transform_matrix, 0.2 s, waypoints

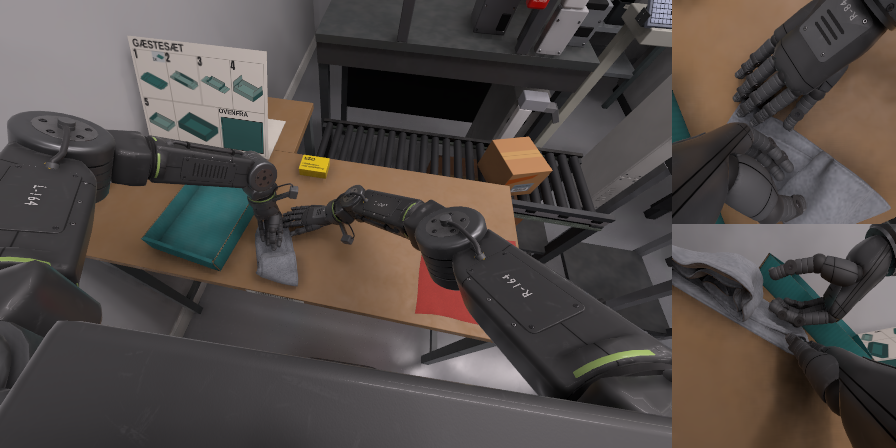R 494 138 777, 0 18 -98, 2 98 18, 25, tips 47 87 63, 22 121 81, 4 129 85, -15 122 81, -34 104 70. L 414 208 843, -78 -14 -61, -61 -10 79, 24, tips 13 -21 105, 18 -57 105, 3 -58 105, -11 -58 102, -23 -60 91. Base. Head 8 59. Camera 122 11 1472, 51 7 -86, 14 -99 0
right matrix: -1.000 0.018 0.001 0.494 0.018 0.984 0.177 0.138 0.002 0.177 -0.984 0.777; gripper: 0.025; thumb: 0.047 0.087 0.063; index: 0.022 0.121 0.081; middle: 0.004 0.129 0.085; ring: -0.015 0.122 0.081; little: -0.034 0.104 0.070
left matrix: 0.170 -0.606 -0.777 0.414 -0.985 -0.100 -0.137 0.208 0.005 0.789 -0.614 0.843; gripper: 0.024; thumb: 0.013 -0.021 0.105; index: 0.018 -0.057 0.105; middle: 0.003 -0.058 0.105; ring: -0.011 -0.058 0.102; little: -0.023 -0.060 0.091
base: 0.000 0.000 0.000
head: 0.145 1.027

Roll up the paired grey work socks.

right matrix: -1.000 0.019 0.000 0.494 0.019 0.985 0.172 0.138 0.003 0.172 -0.985 0.777; gripper: 0.024; middle: 0.004 0.126 0.089; ring: -0.014 0.122 0.081
left matrix: 0.170 -0.682 -0.711 0.418 -0.985 -0.118 -0.123 0.210 0.000 0.722 -0.692 0.855; index: 0.018 -0.058 0.105; middle: 0.003 -0.058 0.106; little: -0.023 -0.059 0.091
